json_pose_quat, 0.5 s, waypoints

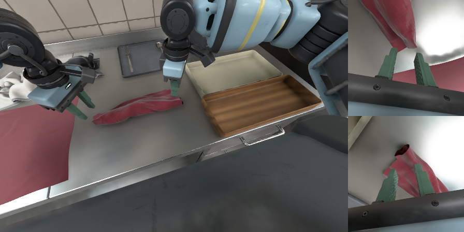R 489 -119 74, 0 1 -100, -87 49 1, 32. L 483 170 72, 0 0 -100, -86 50 -1, 32. Base. Head -17 57. Camera 190 -20 389, 52 -16 -84, -29 -96 0
{"right": {"position": [0.489, -0.119, 0.074], "rotation": [0.003, -0.504, 0.864, 0.005], "gripper": 0.032}, "left": {"position": [0.483, 0.170, 0.072], "rotation": [0.001, -0.498, 0.867, -0.003], "gripper": 0.032}, "base": [0.000, 0.000, 0.000], "head": [-0.299, 1.000]}

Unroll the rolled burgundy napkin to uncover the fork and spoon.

{"right": {"position": [0.496, -0.115, 0.079], "rotation": [0.003, -0.311, 0.950, 0.004]}, "left": {"position": [0.490, 0.166, 0.078], "rotation": [0.000, -0.305, 0.952, -0.003]}}
